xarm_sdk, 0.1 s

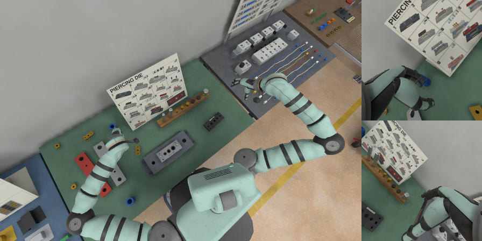R 376 -440 1123, 0 0 -100, 100 0 0, 81, tips 13 -10 103, 20 89 104, 5 90 105. L 577 160 961, -1 0 -100, -99 12 1, 38, tips 13 -14 105, 20 -65 106, 5 -65 106. Base. Camera 241 112 1844, 24 -28 -93, -61 -79 8
right.set_servo_cartesian([376.1, -440.4, 1122.9, -179.8, -0.1, 90.0])
right.set_gripper_position(850)
right.move_thumb(12.6, -10.3, 103.3)
right.move_index(19.9, 88.9, 104.3)
right.move_middle(5.3, 89.6, 105.3)
left.set_servo_cartesian([576.6, 160.3, 961.3, 179.5, 0.0, -96.6])
left.set_gripper_position(402)
left.move_thumb(12.8, -14.1, 104.7)
left.move_index(20.5, -64.9, 105.6)
left.move_middle(5.4, -64.8, 105.8)
base.move(0.0, 0.0, 0.0)

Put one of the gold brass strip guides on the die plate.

right.set_servo_cartesian([376.1, -440.5, 1122.8, -179.8, -0.1, 90.0])
right.move_index(20.0, 88.9, 104.3)
right.move_middle(5.4, 89.6, 105.3)
left.set_servo_cartesian([614.0, 195.9, 957.1, 180.1, 0.2, -93.6])
left.set_gripper_position(405)
left.move_thumb(12.9, -14.1, 104.7)
left.move_index(20.5, -65.0, 105.5)
left.move_middle(5.4, -64.9, 105.7)
base.move(0.0, 0.1, 0.0)
